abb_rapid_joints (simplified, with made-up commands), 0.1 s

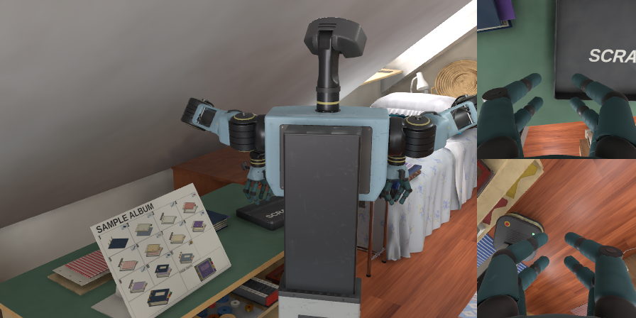R joints 102 44 -125 101 -86 62 -62, 469 -211 143, 0 0 -100, 42 -91 0, 20, tips 19 -18 131, 19 18 131, -19 18 131, -19 -18 131. L joints 98 52 -125 96 -88 61 8, 475 282 112, 0 0 -100, 83 -56 0, 38, tips 19 27 131, 19 -27 131, -19 -27 131, -19 27 131. Torso joints 787. Base. Camera -1390 -100 850, 93 23 -29, 23 -97 -3
T_ROB_R: MoveAbsJ [102.2,44.3,-125.3,101.2,-86.2,62.1,-61.5], v10, fine, tool0;
T_ROB_R: g_MoveTo 20.2;
T_ROB_R: Set_thumb [18.6,-18.1,130.8];
T_ROB_R: Set_index [18.6,18.2,130.9];
T_ROB_R: Set_middle [-18.6,18.3,130.9];
T_ROB_R: Set_ring [-18.6,-18.3,130.9];
T_ROB_L: MoveAbsJ [97.5,52.2,-125.2,96.3,-88.4,60.5,7.9], v10, fine, tool0;
T_ROB_L: g_MoveTo 37.6;
T_ROB_L: Set_thumb [18.6,26.9,131.5];
T_ROB_L: Set_index [18.6,-26.9,131.1];
T_ROB_L: Set_middle [-18.6,-26.9,131.1];
T_ROB_L: Set_ring [-18.6,26.9,131.1];
Set_torso [786.7];
Set_base [0.0,0.0,0.0];

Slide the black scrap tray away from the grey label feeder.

T_ROB_R: Set_thumb [18.6,-18.4,130.3];
T_ROB_R: Set_index [18.6,18.4,130.5];
T_ROB_R: Set_middle [-18.6,18.4,130.5];
T_ROB_R: Set_ring [-18.6,-18.4,130.5];
T_ROB_L: MoveAbsJ [90.2,50.4,-123.9,93.5,-92.3,56.2,9.3], v300, fine, tool0;
T_ROB_L: g_MoveTo 37.9;
T_ROB_L: Set_thumb [18.6,27.1,131.5];
T_ROB_L: Set_index [18.6,-27.5,131.6];
T_ROB_L: Set_middle [-18.6,-27.5,131.6];
T_ROB_L: Set_ring [-18.6,27.6,131.6];
